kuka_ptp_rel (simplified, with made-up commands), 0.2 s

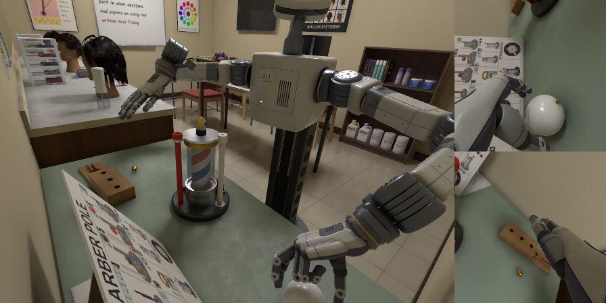R joints 82 58 -65 122 64 -90 59, 518 -221 223, 0 0 -100, 100 0 0, 29, tips 55 104 74, 27 143 97, 4 153 102, -18 144 98, -40 123 85. L joints 71 67 -78 82 109 -48 -75, 621 391 71, 38 13 -92, -33 95 0, 87, tips 15 4 124, 23 -98 125, 6 -98 125, -10 -40 66, -21 -39 59. Torso joints 575. Base. Camera 932 446 470, -69 -58 -44, -66 75 5

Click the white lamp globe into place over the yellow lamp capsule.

R: GRIP(29.3)
L: PTP_REL {A1 -1.91, A2 -0.59, A3 0.07, A4 -0.87, A5 0.36, A6 1.55, A7 -1.41}
